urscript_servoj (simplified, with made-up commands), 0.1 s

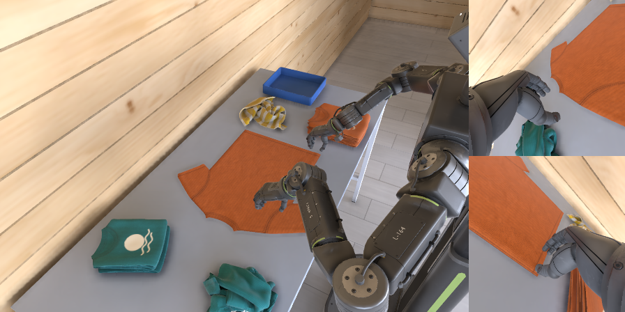R joints 48 54 -81 122 19 -70 77, 450 -172 62, 0 0 -100, 100 1 0, 29, tips 13 19 104, 18 60 105, 3 61 105, -10 61 102, -23 63 92. L joints 40 78 -50 136 45 -70 61, 430 272 193, 0 0 -100, -100 -1 0, 44, tips 13 -11 104, 18 -68 105, 3 -68 106, -10 -68 102, -23 -70 92. Torso joints 772. Base. Camera 169 846 981, 41 -61 -68, -85 -52 -5
right: servoj([0.8372, 0.9474, -1.4140, 2.1272, 0.3393, -1.2139, 1.3494])
right: rq_move(165)
right: set_thumb([0.013, 0.019, 0.104])
right: set_index([0.018, 0.060, 0.105])
right: set_middle([0.003, 0.061, 0.105])
right: set_ring([-0.010, 0.061, 0.102])
right: set_little([-0.023, 0.063, 0.092])
left: servoj([0.6903, 1.3542, -0.8717, 2.3749, 0.7801, -1.2262, 1.0632])
left: rq_move(117)
left: set_thumb([0.013, -0.011, 0.104])
left: set_index([0.018, -0.068, 0.105])
left: set_middle([0.003, -0.068, 0.106])
left: set_ring([-0.010, -0.068, 0.102])
left: set_little([-0.023, -0.070, 0.092])
set_torso([0.772])
set_base([0.000, 0.000, 0.0000])

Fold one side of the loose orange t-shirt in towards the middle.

right: servoj([0.8259, 0.9437, -1.4182, 2.1126, 0.3244, -1.2003, 1.3531])
right: rq_move(163)
right: set_middle([0.003, 0.060, 0.105])
left: servoj([0.6063, 1.2428, -0.9520, 2.4414, 0.5632, -1.3061, 1.1915])
left: rq_move(115)
left: set_thumb([0.012, -0.011, 0.104])
left: set_index([0.018, -0.067, 0.105])
